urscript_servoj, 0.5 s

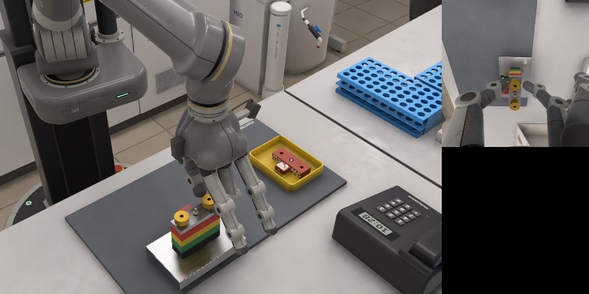R joints 16 36 30 68 -46 96 -23, 699 27 131, 0 1 -100, 99 11 1, 30, tips 0 -28 176, 30 117 163, 0 26 178, -30 118 162. Torso joints 594. Base. Camera 1232 -297 769, -64 41 -65, 53 85 2
servoj([0.2743, 0.6254, 0.5302, 1.1859, -0.8073, 1.6782, -0.3941])
rq_move(205)
set_thumb([0.000, -0.028, 0.176])
set_index([0.030, 0.117, 0.163])
set_middle([0.000, 0.026, 0.178])
set_ring([-0.030, 0.118, 0.162])
set_torso([0.594])
set_base([0.000, 0.000, 0.0000])

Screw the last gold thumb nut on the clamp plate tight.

servoj([0.3538, 0.6580, 0.6833, 1.1877, -0.9214, 1.7016, -1.2801])
rq_move(224)
set_thumb([0.000, -0.022, 0.176])
set_index([0.030, 0.125, 0.157])
set_middle([0.000, 0.019, 0.178])
set_ring([-0.030, 0.125, 0.157])
set_base([0.000, 0.000, -0.0001])
